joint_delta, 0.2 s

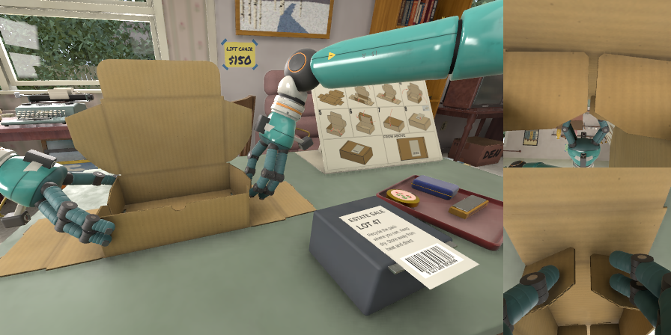R joints 81 50 -63 73 -80 71 30, 572 -131 47, -5 41 -91, -100 -8 1, 45, tips 0 -34 146, 12 28 148, -12 28 148. L joints 72 57 -68 73 -38 50 1, 557 116 48, 4 -84 -54, 100 5 -1, 126, tips 0 84 139, 12 -77 143, -12 -81 140. Torso joints 437. Base. Camera 193 -24 250, 89 -24 -39, -26 -97 0

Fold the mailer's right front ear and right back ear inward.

R505491497502496498512529t500488499i500518499m500518499 L497499501499499498495500t500478508i500538508m500504502
